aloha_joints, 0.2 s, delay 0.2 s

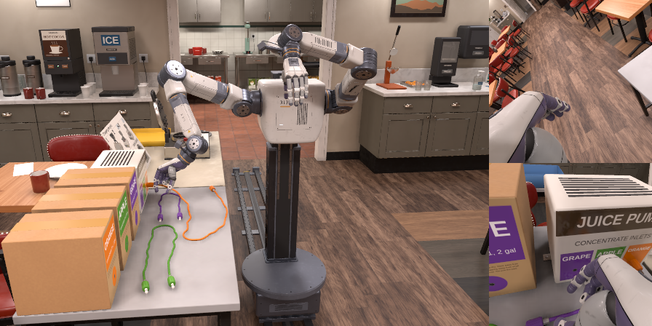R joints -28 120 -14 122 53 -71 -170, 390 -565 102, 45 -23 -86, -51 -86 -4, 22, tips 15 21 124, 15 73 126, 7 43 74, -10 41 66, -21 39 60. L joints 124 2 -81 76 -95 98 -107, 516 -99 474, 0 0 -100, -100 0 0, 96, tips 15 12 123, 21 -106 124, 4 -106 125, -13 -107 122, -28 -104 102. Torso joints 674. Base. Camera 1918 -373 739, -94 8 -33, 9 100 0
[2.169, 0.028, -1.416, 1.319, -1.656, 1.708, -1.861, 1.00, 0.015, 0.012, 0.123, 0.021, -0.106, 0.124, 0.004, -0.106, 0.125, -0.013, -0.107, 0.122, -0.028, -0.104, 0.102, -0.482, 2.096, -0.242, 2.130, 0.930, -1.236, -2.959, 0.23, 0.015, 0.021, 0.124, 0.015, 0.073, 0.126, 0.007, 0.043, 0.074, -0.010, 0.041, 0.066, -0.021, 0.039, 0.060, 0.674, 0.000, 0.000, 0.000]

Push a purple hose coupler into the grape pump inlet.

[2.170, 0.028, -1.416, 1.318, -1.656, 1.708, -1.861, 1.00, 0.015, 0.012, 0.123, 0.021, -0.106, 0.124, 0.004, -0.106, 0.125, -0.013, -0.107, 0.122, -0.028, -0.104, 0.102, -0.505, 2.298, -0.404, 2.176, 0.693, -0.938, -2.897, 0.23, 0.015, 0.021, 0.124, 0.015, 0.073, 0.126, 0.007, 0.044, 0.074, -0.010, 0.041, 0.066, -0.021, 0.039, 0.060, 0.674, 0.000, 0.000, 0.000]
